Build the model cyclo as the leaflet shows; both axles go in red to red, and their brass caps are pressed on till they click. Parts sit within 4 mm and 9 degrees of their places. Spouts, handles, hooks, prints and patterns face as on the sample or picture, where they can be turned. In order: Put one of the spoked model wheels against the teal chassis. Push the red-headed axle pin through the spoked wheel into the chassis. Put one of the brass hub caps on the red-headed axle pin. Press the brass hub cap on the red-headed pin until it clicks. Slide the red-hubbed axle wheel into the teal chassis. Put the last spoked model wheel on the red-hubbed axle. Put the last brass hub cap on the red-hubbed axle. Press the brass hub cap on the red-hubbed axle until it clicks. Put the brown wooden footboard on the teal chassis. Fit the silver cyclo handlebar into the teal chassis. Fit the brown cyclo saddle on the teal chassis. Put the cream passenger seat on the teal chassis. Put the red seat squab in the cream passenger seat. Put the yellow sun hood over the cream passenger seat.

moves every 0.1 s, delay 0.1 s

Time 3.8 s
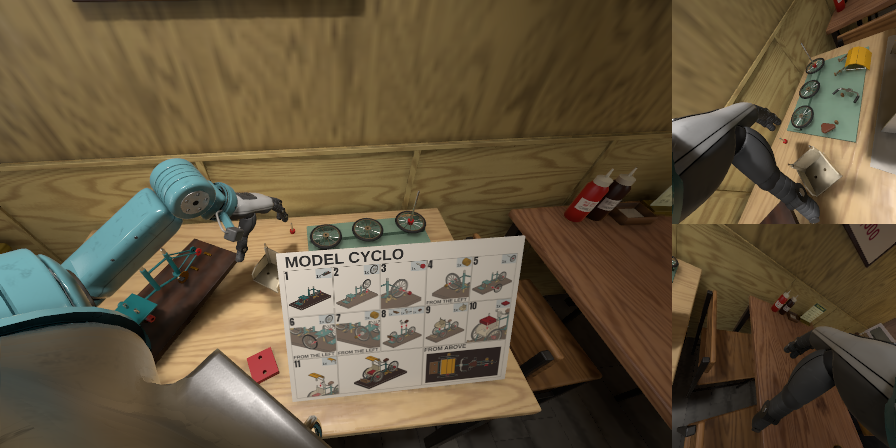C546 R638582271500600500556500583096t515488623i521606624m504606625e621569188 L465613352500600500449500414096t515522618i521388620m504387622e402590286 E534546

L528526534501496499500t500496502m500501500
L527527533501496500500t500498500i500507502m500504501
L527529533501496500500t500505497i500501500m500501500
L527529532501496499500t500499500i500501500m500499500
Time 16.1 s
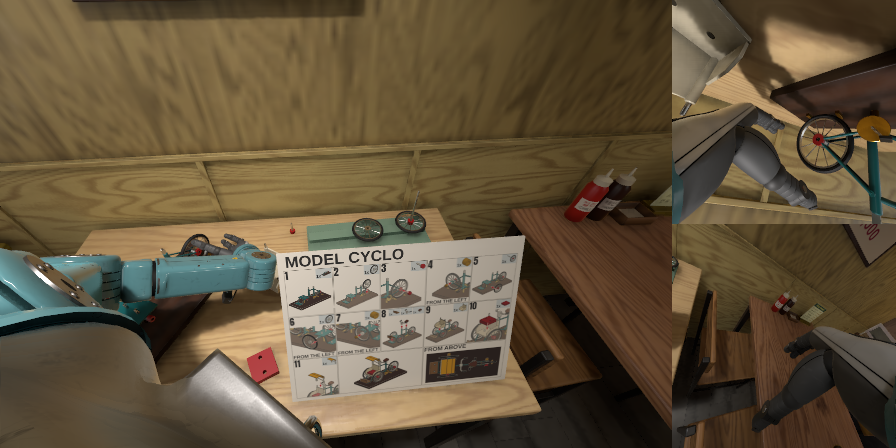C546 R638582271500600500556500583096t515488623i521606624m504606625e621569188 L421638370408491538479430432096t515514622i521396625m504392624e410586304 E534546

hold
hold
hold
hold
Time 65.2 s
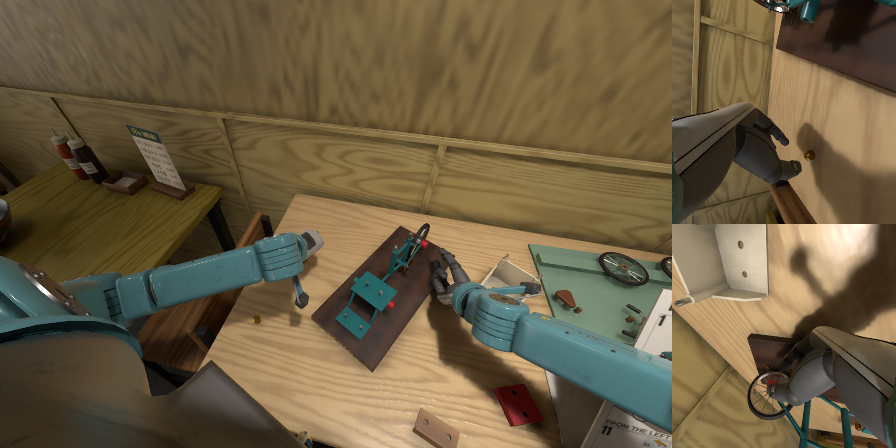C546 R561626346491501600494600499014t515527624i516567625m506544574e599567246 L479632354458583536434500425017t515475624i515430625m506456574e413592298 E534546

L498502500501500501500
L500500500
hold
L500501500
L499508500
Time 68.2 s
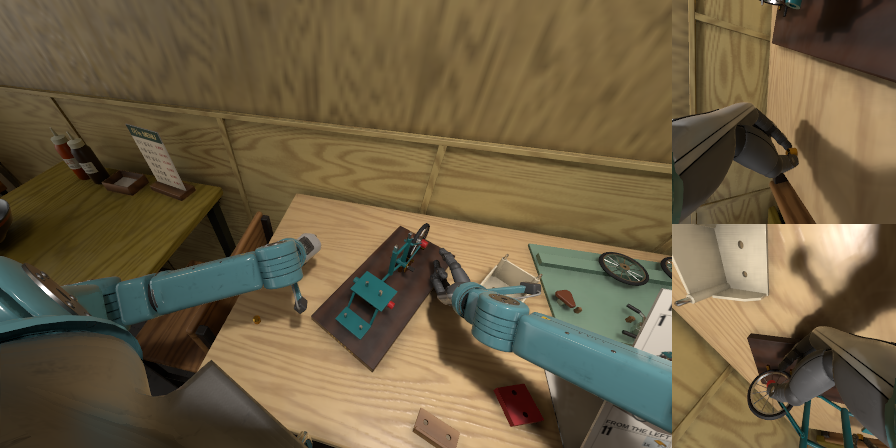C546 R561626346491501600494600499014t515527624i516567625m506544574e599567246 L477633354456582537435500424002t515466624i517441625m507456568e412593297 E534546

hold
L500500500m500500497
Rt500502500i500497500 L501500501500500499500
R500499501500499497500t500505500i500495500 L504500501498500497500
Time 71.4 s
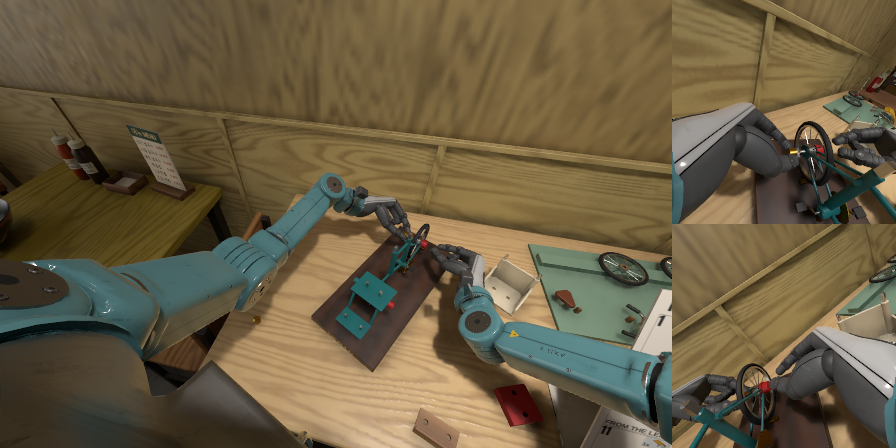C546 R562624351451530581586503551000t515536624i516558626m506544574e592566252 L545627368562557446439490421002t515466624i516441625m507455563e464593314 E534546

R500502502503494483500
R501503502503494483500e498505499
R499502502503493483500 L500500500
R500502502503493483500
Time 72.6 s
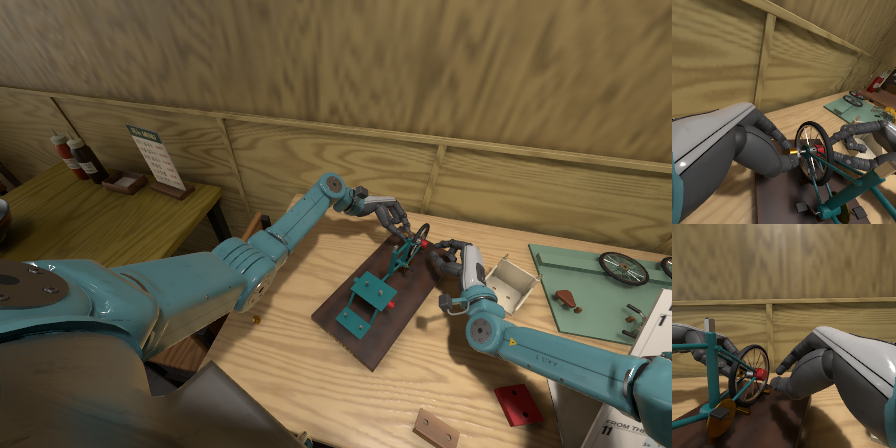C546 R562627353458551575557450565000t515536624i516558626m506544574e589569253 L545627368562557446440490421002t515466624i516441625m507455563e463593314 E534546

hold
R496499503t500502500i500496500 L502499499
R492499506t500504500i500494500 L504498497
R492500507 L505498496501500501500
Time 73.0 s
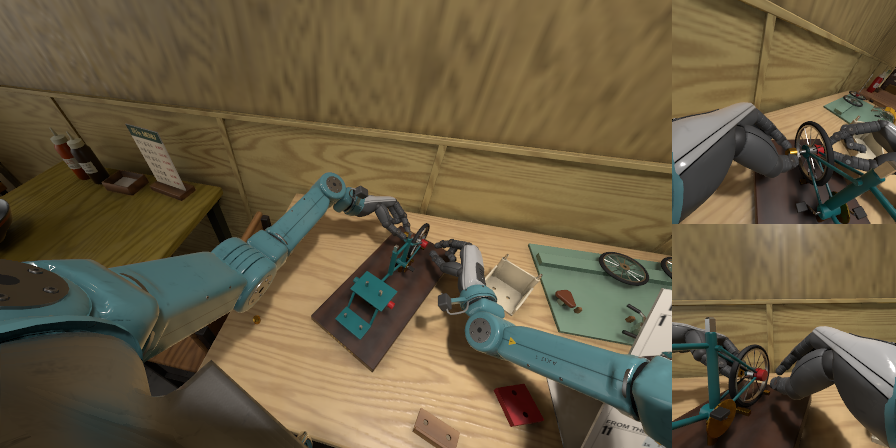C546 R561626353458551575557450565000t515536624i516558626m506544574e589569253 L545627368562557446440490421002t515466624i516441625m507455563e464593314 E534546

R494500505t500504500i501495499 L504499496
Rt500504500 L504500497
Rt499500500 L503500498
Rt500505498i501492498m500500499 L502500499
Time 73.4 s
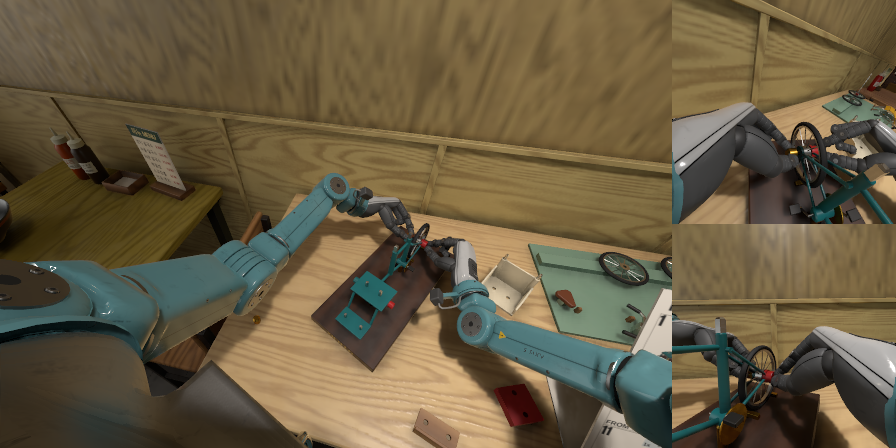C546 R559626356459551575557450565000t515540624i516553626m506544574e586570254 L547626366561558446440491421002t515466624i516441625m507455563e464594313 E534546

Rt501506498i502490497m500500497
hold
Rm500500497
R499500501t501508497i501491497m500500497 Lt502488497i501510497
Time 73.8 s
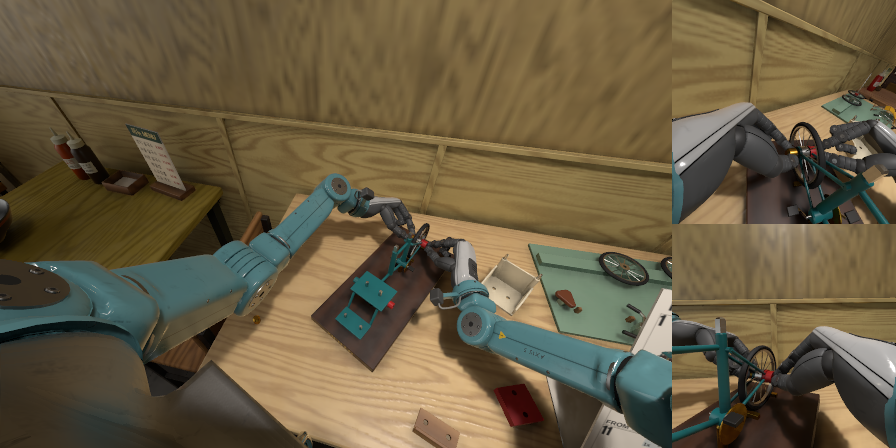C546 R559626355459551575557450565000t515540624i517551625m506544572e586570254 L547626366561558446440491421002t515466624i516441625m507455563e464594313 E534546

Rt501510496i501489496m500500497 L500500499t501496499i501503499
Rt501512495i501488495m500500497 L499500499t500501500i500499500
Rt501514495i502487495m500500497 Li500499500
Rt502515495i503485494m500500497 Lt500502500i500499500
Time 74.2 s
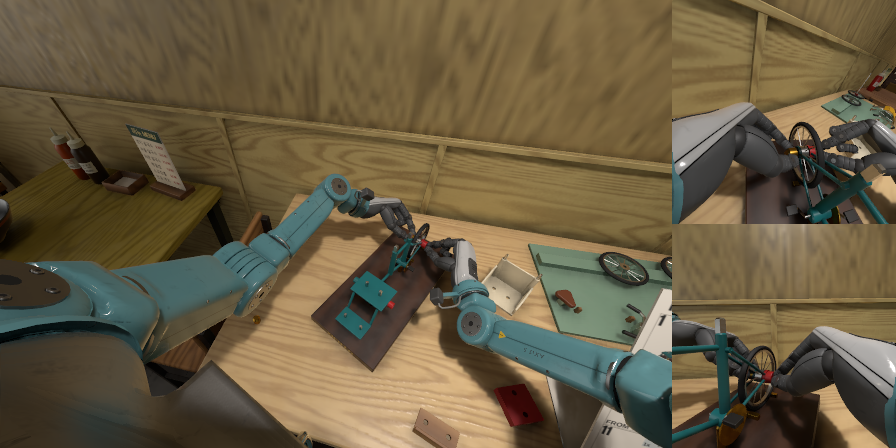C546 R559626356459551575557450565000t515539624i517550625m506544569e586570254 L547626366561558446440491421004t516467624i516440625m507455563e464594312 E534546

Rt502513495i503486494m500500497 Lt500502500i500498500
Rt501509497i501492497m500500497 Lt500504500i500496500
Rt502510497i502491497m500500497
Rt502513496i502490496m500501498 Lm500500502
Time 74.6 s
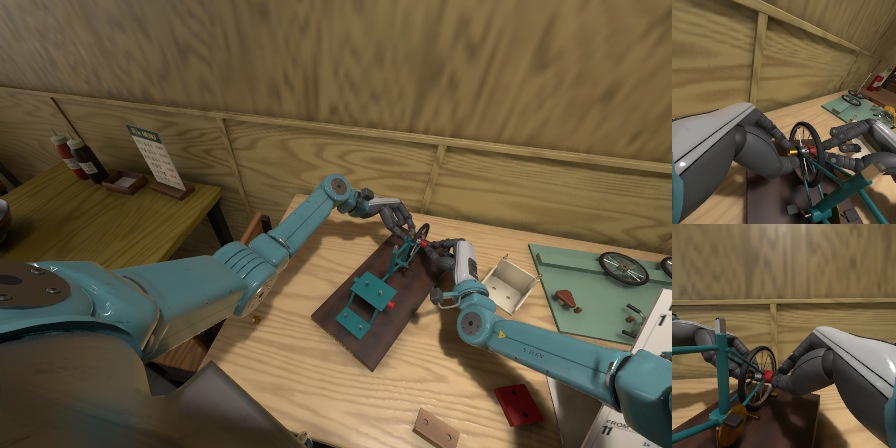C546 R559626356459551576557450565000t515539624i517549625m506544565e586570254 L547626366561558446440491421008t515469624i516437625m507455563e464594312 E534546

Rt502514495i502488495 Lt500502500i499498500m500501505
Rt502515494i502486494 Lm500500506
Rt502516494i503484493 L495500504m500503505
Rt502514495i503485494 L491500508499501500500m500502504
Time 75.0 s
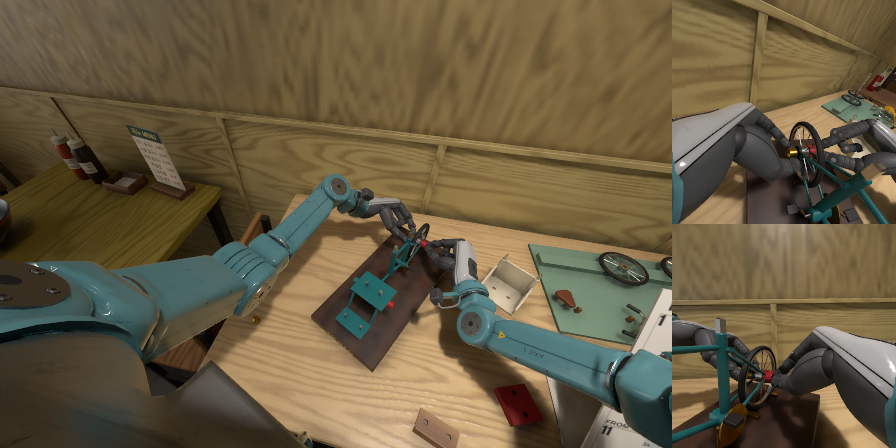C546 R559626356459551575557450565000t515540624i517550625m506545563e586570254 L547626366561558446440491421012t515472624i515434625m507456567e464594312 E534546

Rt502512496i503487495 L492500508497502502500m500501504
Rt502511497i502489496 L496500506495502504500t500497500i500503500m499499504
Rt502512496i502487495 L499500504494503506500t500495500i500505500
R499500500t502513495i500486494 L501500502493504506500
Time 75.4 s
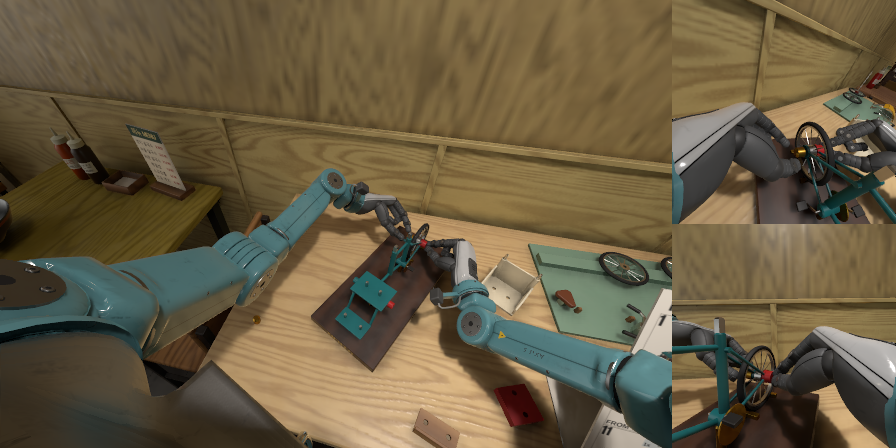C546 R559626356459551575557450565000t515541624i519550625m506545563e586570254 L544626368559557443438486423011t515472624i515434625m507457572e464590316 E534546

Rt502511496i501488495 L501500501494503505500t500496500i501505500
L501500501496502504500t500496500i501505500
Rt502508497i502491496
Rt502510497i502489496 Lt500497499i500504499
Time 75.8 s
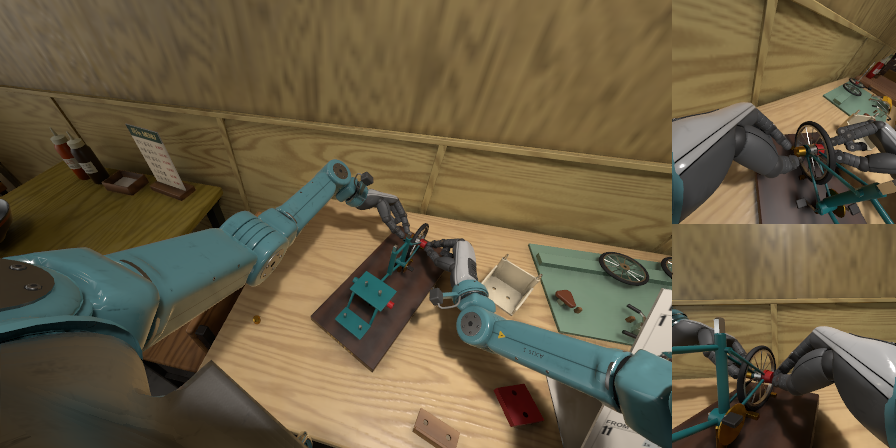C546 R558626356458551575557450565000t514541624i517550625m506545563e586570254 L544626369552556436436475427003t515467624i516440626m506457574e469584320 E534546

Rt502512496i502487495 Lt500499500i500501500
Rt503513495i502485494 Lt500497500i500504500
Rt503515494i503484493
Ri503484493 Lt500496500i501505500
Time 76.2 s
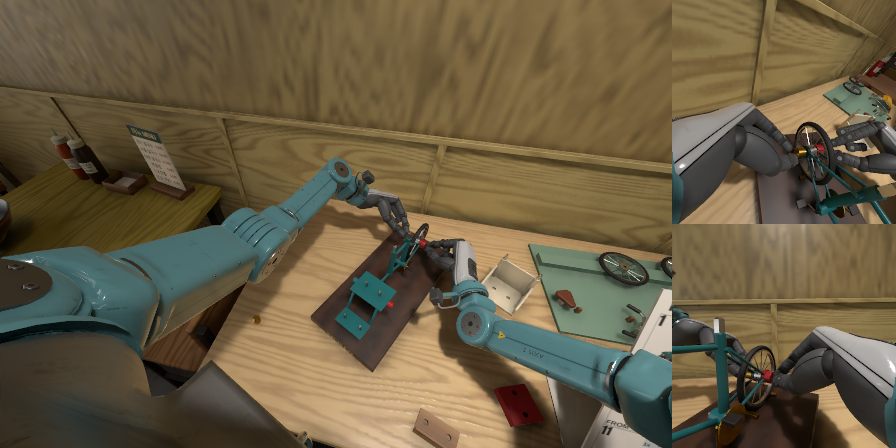C546 R559626356458551575557450565000t514541624i517550625m506545563e586570254 L544626369551556435436474427000t515464624i516443625m506457574e469583321 E534546

Rt503512496i503487495m500501499 Lt500496500i501505500
Rt502503499i501496499m500501498
Rt502502499i501497499m500500501 Lt500496500
Rt501501499m500499503 Lt500498499i500503499
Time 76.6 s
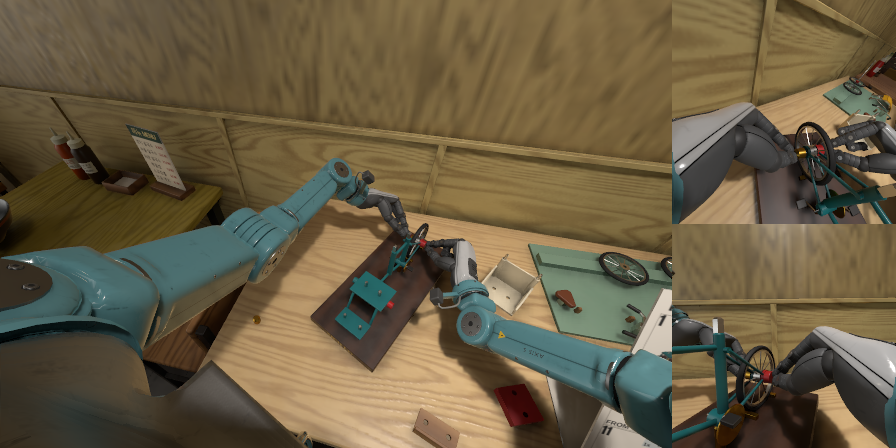C546 R559626356459551575557450565000t514541624i520550625m506546562e586570254 L544626369551556435436474427000t515461624i517448626m506457574e469583321 E534546

Ri499499500m500498505 Lt500496498i501506498m500500499
Rt501504499i500498499m500499504 Lm501500497
Lt500496499
Ri500498499m500500502 Lm500500497
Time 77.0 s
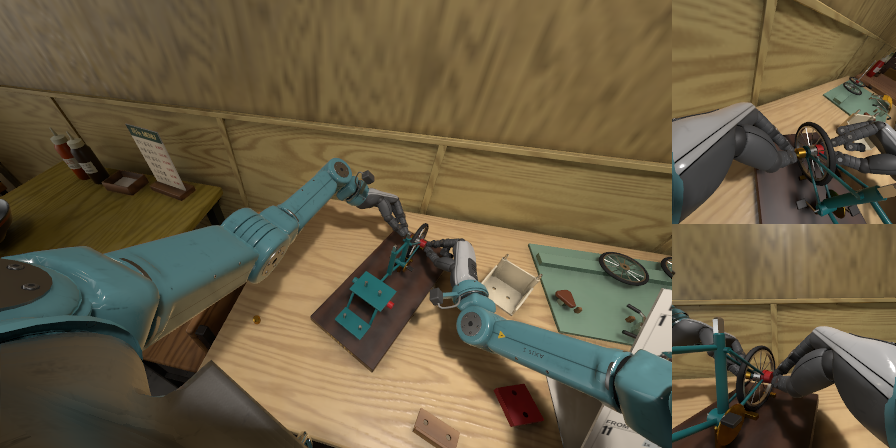C546 R559626356458551575557450565000t514539624i518550625m506544566e586570254 L544626369551556435436474427000t515460624i517449625m506457573e469583321 E534546

Lm500500497
hold
L500501499
L500501498i500504499
R499500500 L501501498
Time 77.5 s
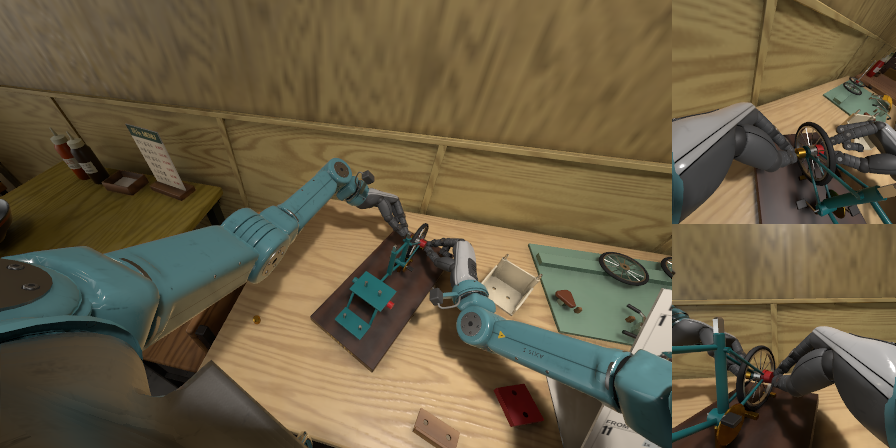C546 R559626356458551575557450565000t514540624i518551625m506544568e586570254 L544626369551556435436474427000t515460624i517449625m506457569e469583321 E534546

R499500501t501502499 L501501498
R498500501 L502500498
R496499501 L503499497
R494499502500499500500t501505498i501495498 L504499496499501500500t500495498i501505498
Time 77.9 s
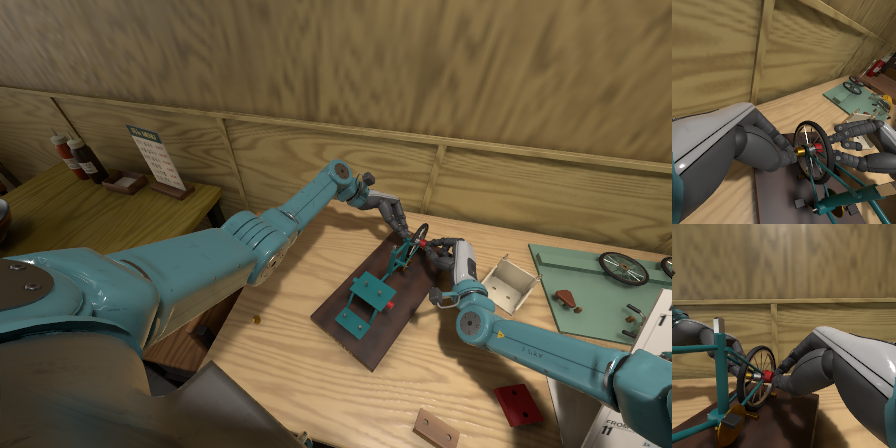C546 R558626356459551575557450565000t514540624i518551625m506544568e586570254 L545627368551556435437474427000t515460624i517449625m506457569e469584320 E534546

R493498503t502511496i502488495m500500499 L505499495t501491497i502509497m500499498
R491499503t503516494i503484493m500500498 L507499494499501499500t501489497i502512496m500500497
R487499504500498501500m500500497 L509499492m500500497
R485499504t503517494m500500497 L510499490m500500497
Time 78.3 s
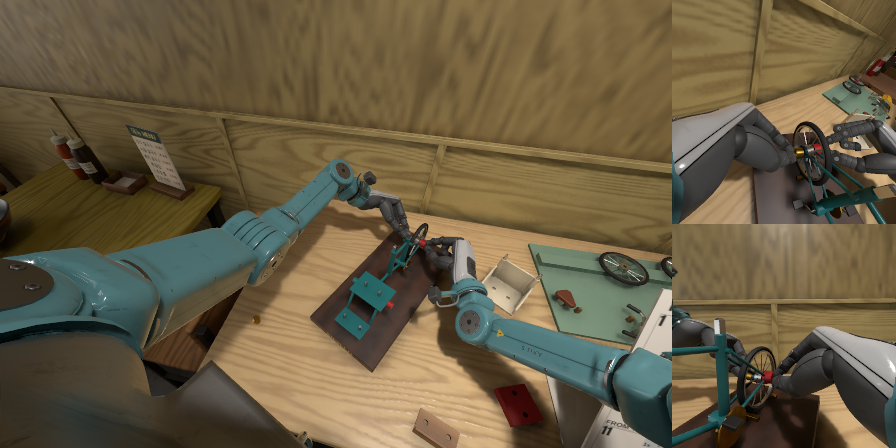C546 R558626356459551575557450565000t513539624i517550625m506544567e585569254 L545626368551556435436474427000t514460624i517449625m506456567e469584320 E534546

R484499505i503484493m500500497 L511500489499502499500
R482499505501497501500m500501498e490506502 L512500488t503489496m500499498
R480499506e490508501 L514500487498502498500
R479499506e489507502 L514500486t503491497i501507497
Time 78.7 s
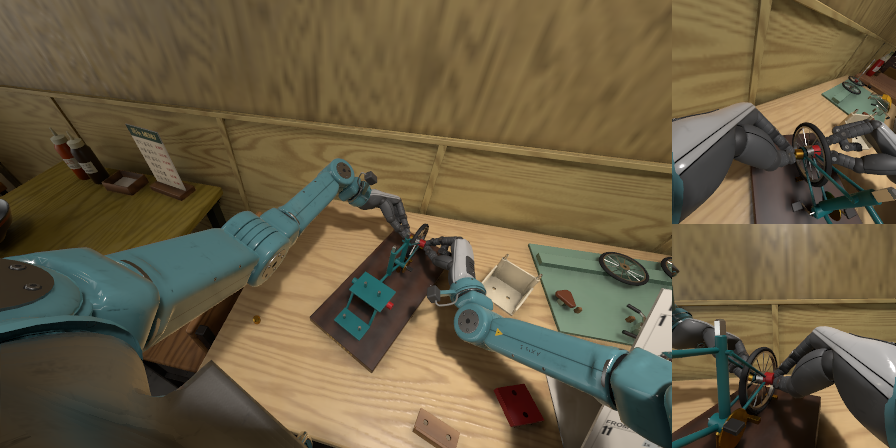C546 R558626356459551576557450565000t512539624i517549625m506544564e585570254 L545626367551557435436474427000t513460624i517450625m506456564e469584320 E534546

L515500485i501508497
R479499506 Lt504487496i502511496
Lt505491498i501507498m500500501
R481499506 L513501487
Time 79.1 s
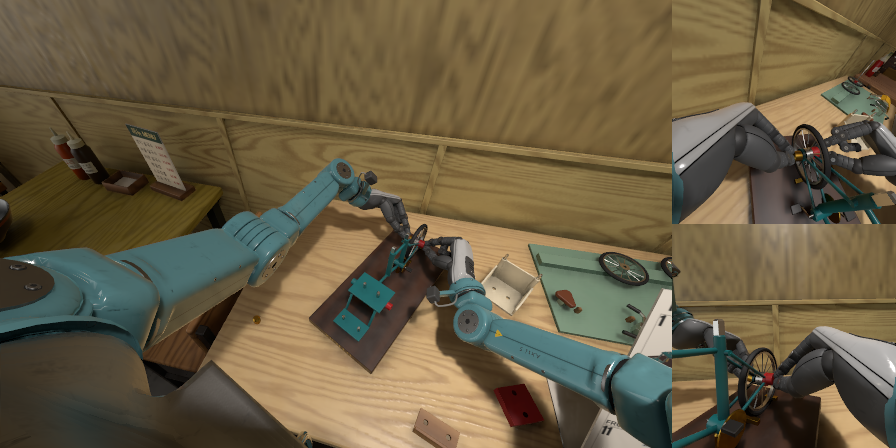C546 R557626357459550576557450565000t511539624i518548624m506545563e585571254 L546626367551556435436474427000t511461624i517451625m506455563e469584320 E534546

R485500504 L511501490m500501503
R490500503500498501500 L508502492499501499500
R494500501499499500500 L504502495500500500500
R498501500499500500500 L501502498
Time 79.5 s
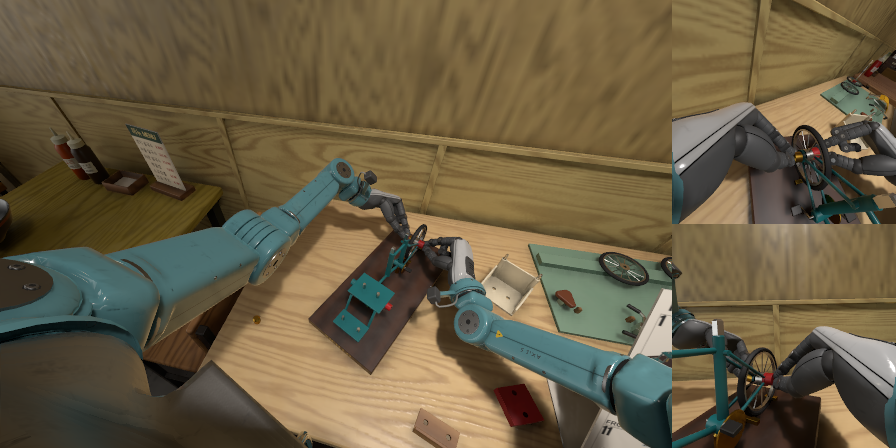C546 R557626356458550575557450565000t511539624i518547624m506545563e586571253 L545626367551556434436474428000t510462625i517453624m506456566e469584320 E534546

R501502499500500500500t506517494i502486494m500500499 L499503501
R504502498t506516495 L497503502500499500500m500500501
R507502495 L496502503t504496500i500497501m500500502
R507500495t505513496i502488495m500500501 L496500503t503498500i499495502
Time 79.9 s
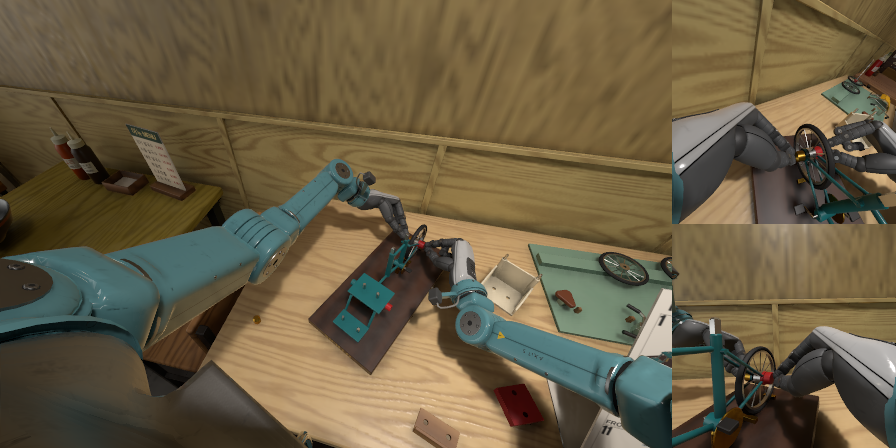C546 R558626356458551575557450565000t511541623i517548625m506545563e586571253 L545627368551556435436474428000t512461625i517453624m506456566e469584320 E534546

Rt505504498i501498498m500499505 Lt503503500i498490502m500500504
Rt504494500i498511501m500498508 Lt503510499i498485501m500500506
Rt504491501i498514501m500500506 Lt502512499i499485500
Rt503492501m500500506 Li499490499m500500502
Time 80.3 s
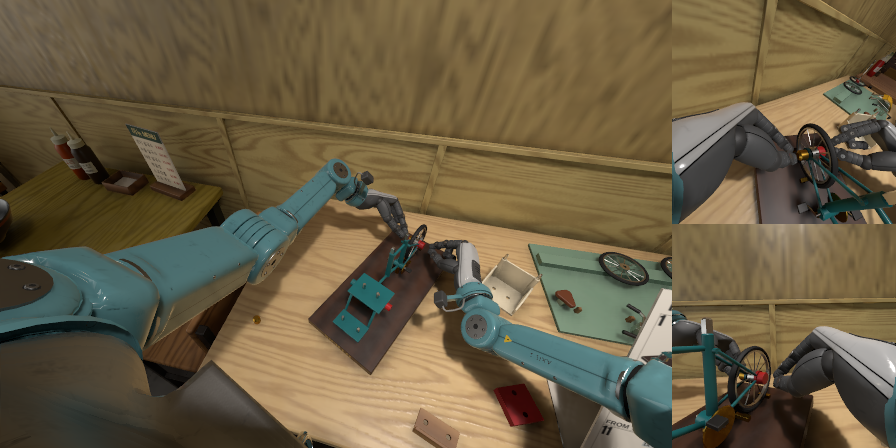C546 R560626354458551575557450565000t512540624i517550625m506544567e588571252 L544627369551556435437474427000t515463625i516443626m506457571e469584320 E534546

Rm500500505 Lm500500501
hold
hold
hold
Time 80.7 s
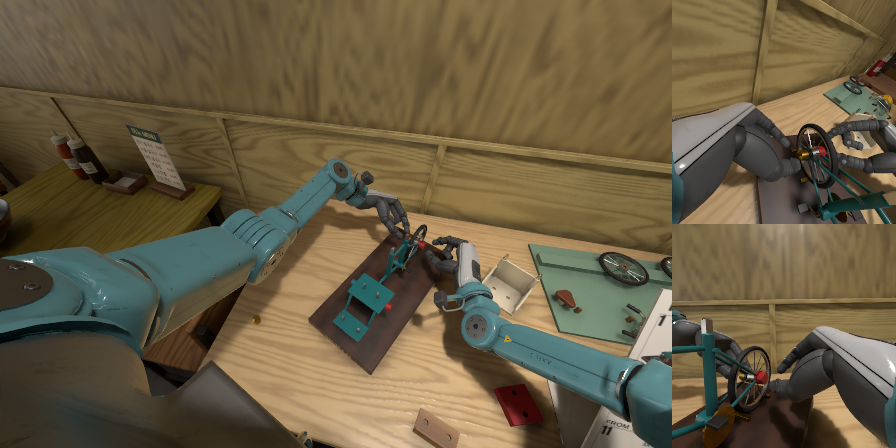C546 R560626354458551575557450565006t515532624i515562626m506543574e588571252 L544627369551556435437474427012t515473624i515434625m507456574e469584320 E534546

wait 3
L501500496
L502500491
L504500489
L506499491
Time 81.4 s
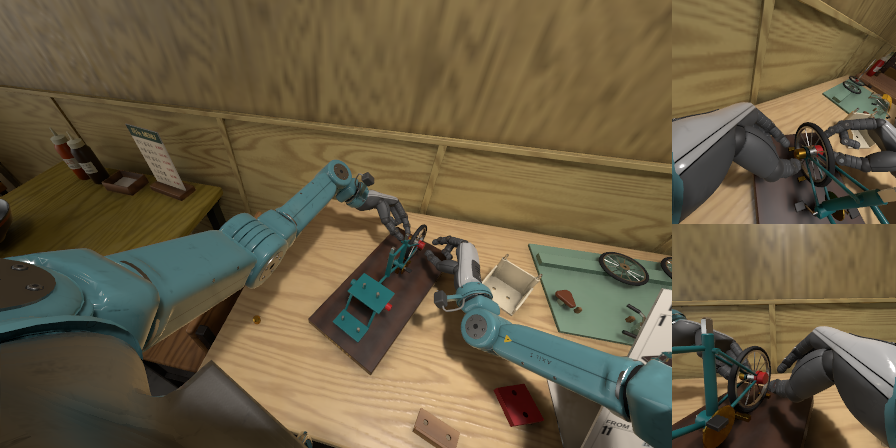C546 R560626354458551575557450565006t515532624i515562626m506543574e588571252 L544627367551556435437474427012t515473624i515434625m507456574e468586319 E534546

hold
hold
hold
Lt500496500i500505500
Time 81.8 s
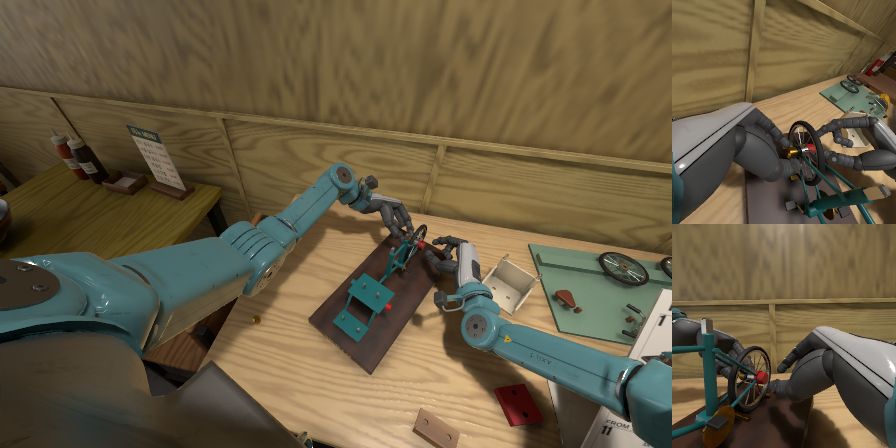C546 R560626354458551575557450565006t515532624i515562626m506543574e588571252 L546627365551556435437474427012t515473624i515434625m507456574e467588318 E534546

L501500500
Lt500496500
Lt500496500i501505500
Li501505500
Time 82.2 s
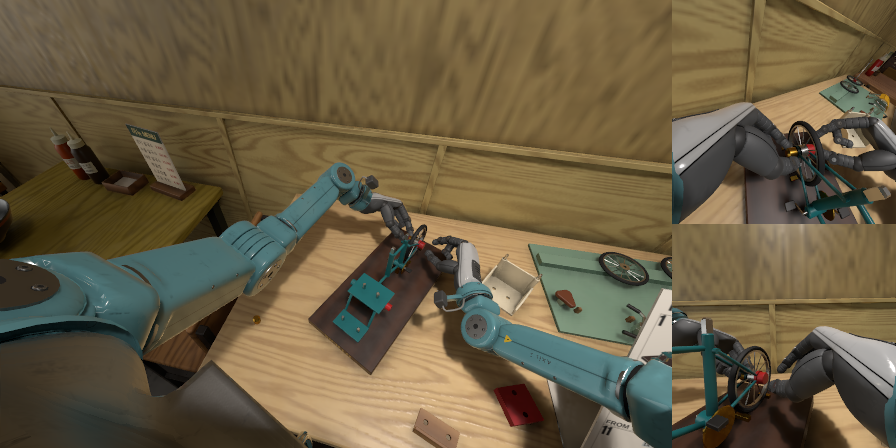C546 R560626354458551575557450565006t515532624i515562626m506543574e588571252 L546627365551556435437474427006t515469624i515438625m507456574e468587318 E534546

Lt500497500i501505500
Li500504499
Lt500491497i501510496m500500498
Lt501484494i502516493m500500497
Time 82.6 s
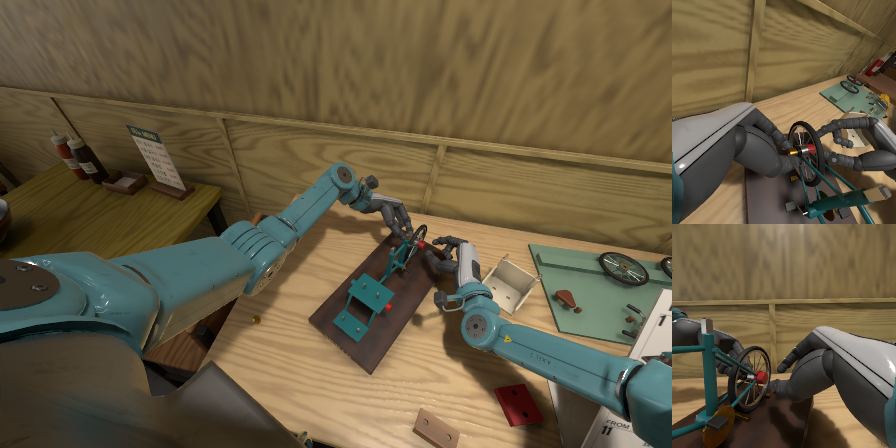C546 R560626354458551575557450565006t515532624i515562626m506543574e588571252 L546627365551556435437474427004t515468624i516441626m507456574e468587318 E534546

Lt502482493i503516493m500500497
L499500500t502482494i503517494m500500497
L498500501m500500497
L498500502m500500497
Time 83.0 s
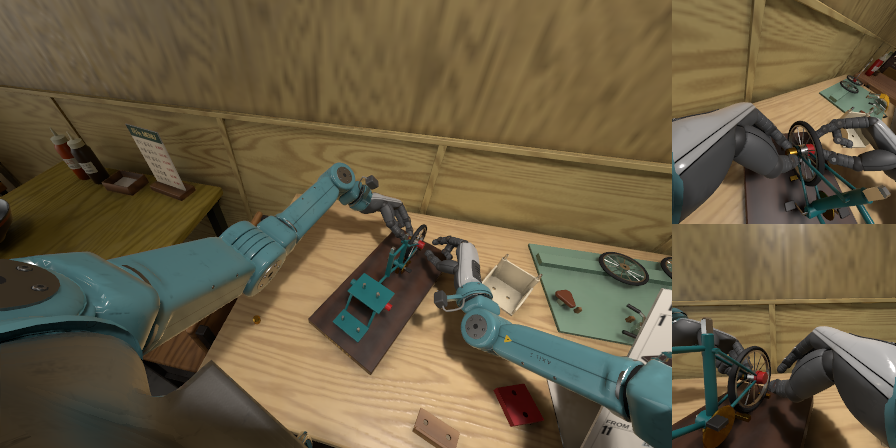C546 R560626354458551575557450565006t515532624i515562626m506543574e588571252 L546626365551556435437474427002t516466624i516442625m507456570e468588318 E534546

L497500502t501484494m500500497
L497500502
L497500503m500500497
L498500502
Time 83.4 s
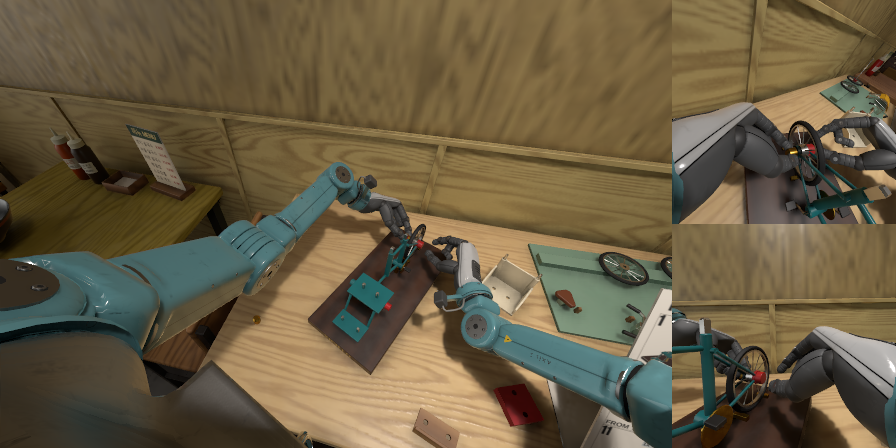C546 R560626354458551575557450565006t515532624i515562626m506543574e588571252 L545627365551556435437474427002t516466624i516442626m507456567e467587318 E534546

hold
Li503517493m500500497
hold
hold
L500500500t501491498i501509497m500499500
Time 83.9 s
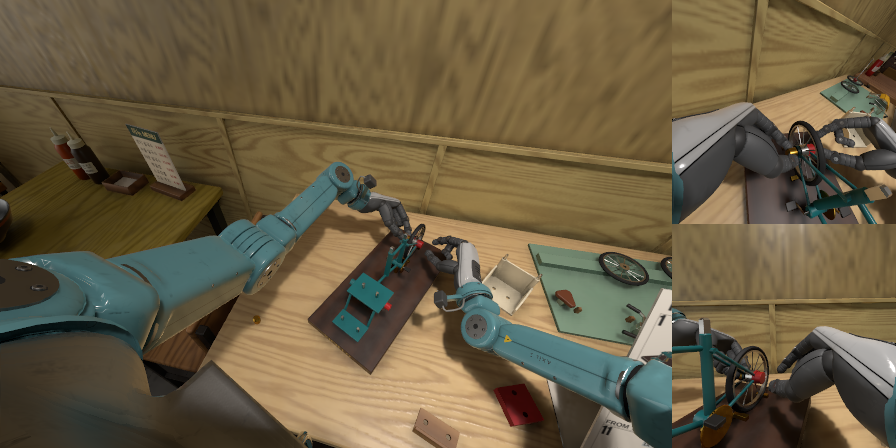C546 R560626354458551575557450565006t515532624i515562626m506543574e588571252 L545627365551556435437474427002t516466624i517442625m507456563e467587318 E534546

L501500499t499500500i499500500m500500502
Lt500501500i500499500
Lt500501500i500498500
Lt500502500i500498500
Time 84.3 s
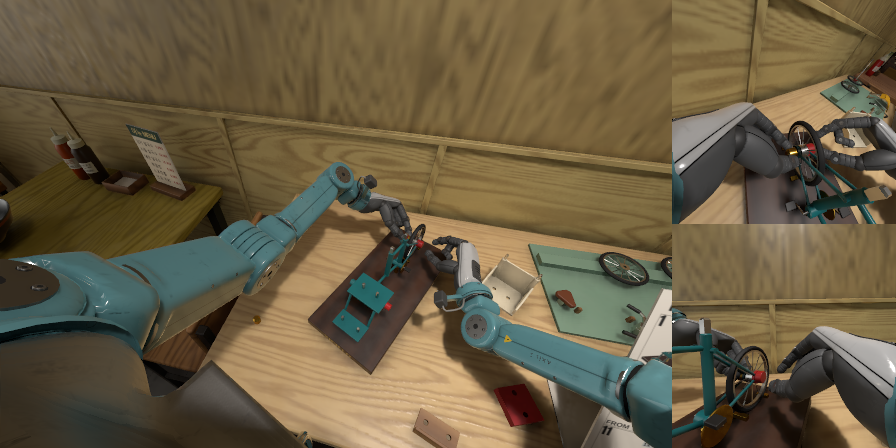C546 R560626354458551575557450565006t515532624i515562626m506543574e588571252 L545627365551556435437474427004t515468624i516440626m507456564e467587318 E534546

Lt500503500i499497500
hold
Li499497500m500500502
hold
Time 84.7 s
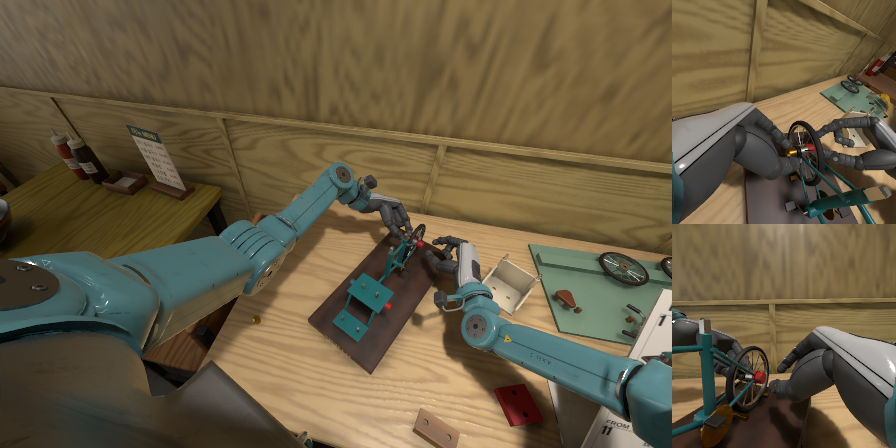C546 R560626354458551575557450565006t515532624i515562626m506543574e588571252 L545627365551556435437474427008t515470624i516438626m507456565e467587318 E534546

R501500500 L499500501m500502504
R505501503 L495499504m500502505
R511502507 L491497509
R515503511 L486495513
R518503513 L483494515m499500502
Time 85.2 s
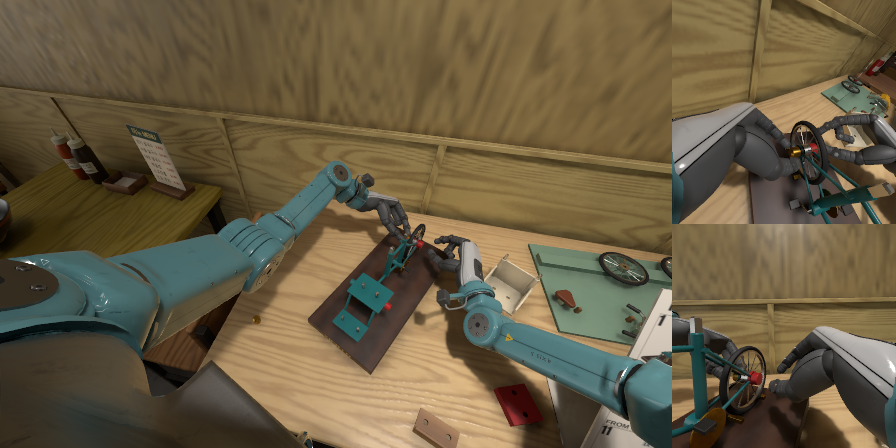C546 R562627356458551575557450565006t515532624i515562626m506543574e587571252 L543626367551556435437474427009t515471624i515435626m507458570e467586319 E534546

R515503512 L484496514
R511502509 L487496512m500499502
R506501505 L492498507
hold
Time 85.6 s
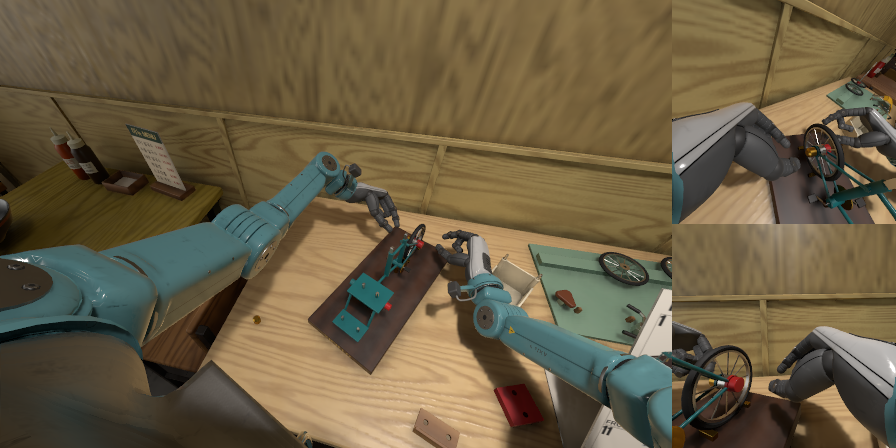C546 R568628361458551575557450566006t515532624i515562626m506543574e583573254 L537624372551556435437474427009t515471624i515435626m506458572e466582322 E534546

L500500500m500499501
hold
R501499500
R503493504
R506485508
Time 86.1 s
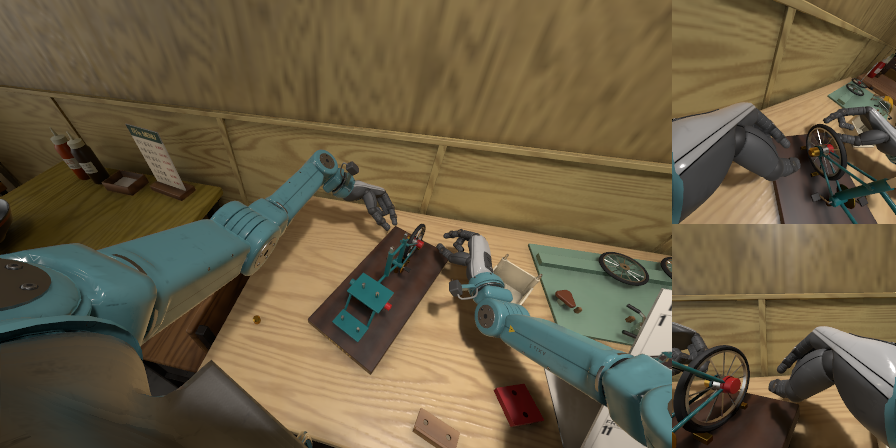C546 R569628361458551575557450565006t515532624i515562626m506543574e582574254 L536624373551556435437474427010t515471624i515435626m507457574e465582323 E534546

R506483509
R506485508
R504491505
R502496502
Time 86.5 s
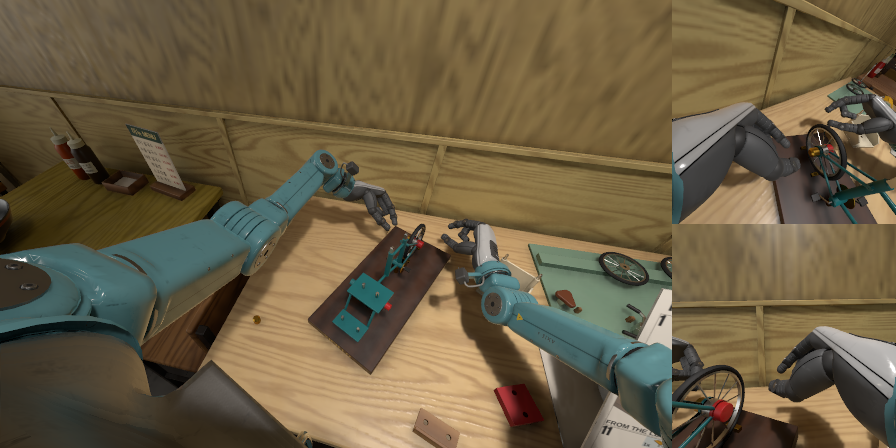C546 R571622364458551575557450565006t515532624i515562626m506543574e584570255 L536624373551556435437474427010t515471624i515435626m507457574e465582323 E534546

hold
hold
Ri500501500
Rt500492502i499511501m500501505
Rt498470501i499534498m498511522
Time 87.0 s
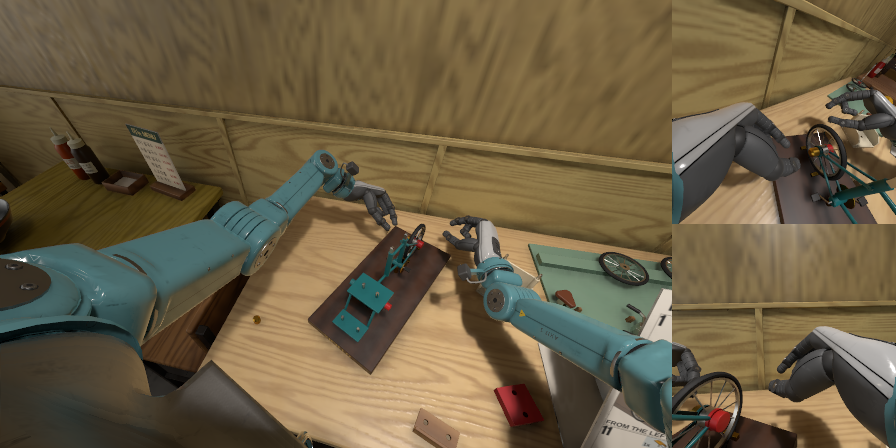C546 R572621365458551575557450565006t515532625i515563626m506543574e584569255 L536624373551556435437474427010t515471624i515435626m507457574e465582323 E534546

Rt498452495i502553490m496546540
Rt500444483i502553482m495572532
Rt500458481i507534484m498571512
Ri505518489m502544496
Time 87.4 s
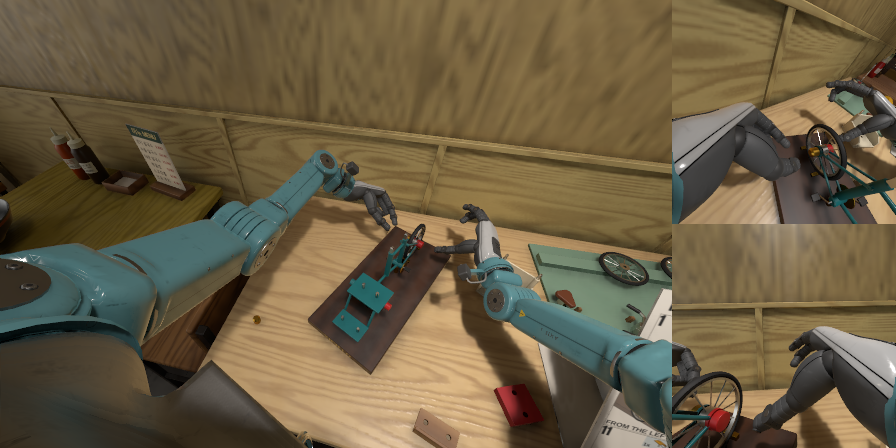C546 R572621365458551575557450565096t514479618i516618615m501596617e584569255 L536624373551556435437474427010t515471624i515435626m507457574e465582323 E534546

Rt501492493m503522493
Rt501497497m502510496
R500498501t501502503i501497503m501500502 L500499500
R498491502t501510508i500491508m500491508 L500492500
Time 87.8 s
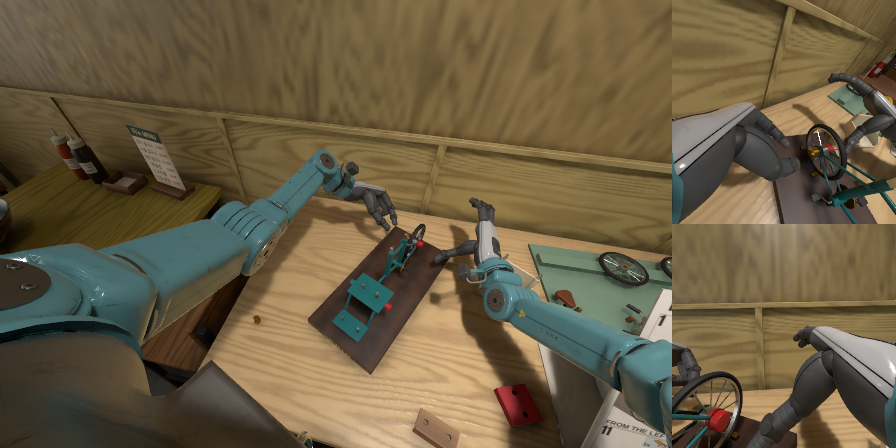C546 R572621365458551575557450565096t515465607i521629608m504629609e584569255 L536624373551556435437474427010t515471624i515435626m507457574e465582323 E534546

R496480502500501500500t500512510i500487510m500487510 L500482500
R494466503t500511507i500486510m500487509 L500469500
R493455505499501500500t500507504i500493505m500494504 L500459500
R493448505499501500500t500504502i500494504m500495503e515456504 L499455500e490494506
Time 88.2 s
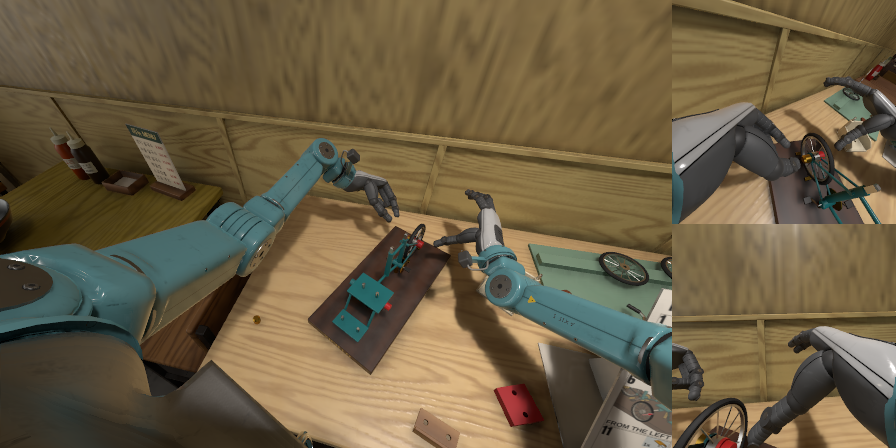C546 R570610366459551576558450565096t515477617i521616619m504616620e589564255 L536614373551557435437474427010t515471624i515435626m507457574e463582323 E534546

R494445503499501500500t500503502m500497502e509446507 L499457500
R498445501499501500500t500503502e505442505 L500466500
R501445500t500499499i500496501m500497501e503444501 L500478500
R504446498t500495497i500499500m500499500e503448496 L500490500
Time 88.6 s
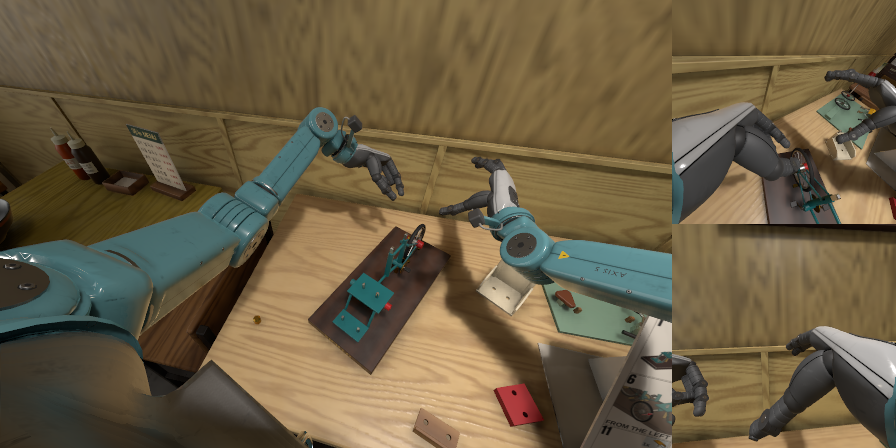C546 R568587367460552576559451564096t515481620i521611621m504612622e593542257 L536598373551557435437474427010t515471624i515435626m507457574e461579325 E534546

R506446496t500502501e505452490 L500496500
R507447495t500503501m500501500e505460489
R507452495501498500500t500504502e506466486
R505464497
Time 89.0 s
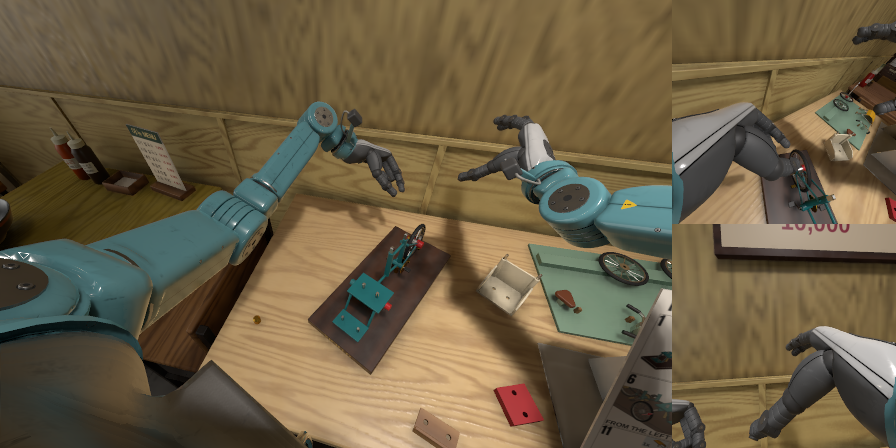C546 R571565366460552576559451565096t515482620i521610621m504612622e595522254 L536597373551556435437474427010t515471624i515435626m507457574e460579326 E534546

R502477499501498500500
R500488500
hold
hold
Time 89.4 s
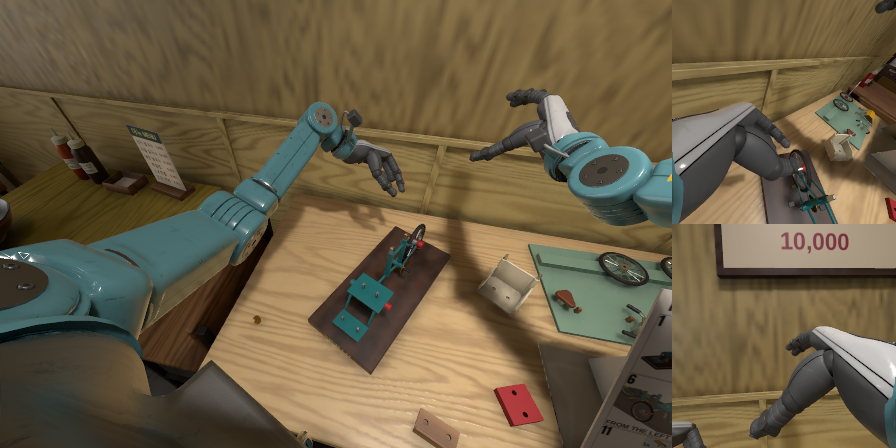C546 R572556365458551575557450565096t515482620i521611621m504612622e596515251 L536597373551556435437474427010t515471624i515435626m507457574e460579326 E534546

hold
hold
R501500501
hold
R501500500
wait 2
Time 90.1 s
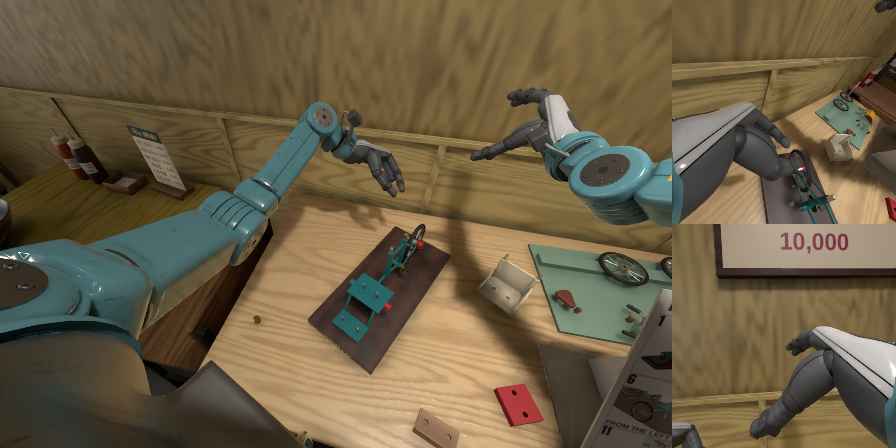C546 R572556365458551575557450565096t515482620i521611621m504612622e596515251 L536597373551556435437474427010t515471624i515435626m507457574e460579326 E534546

hold
B500498502
B499493507
B498486514
B497479521
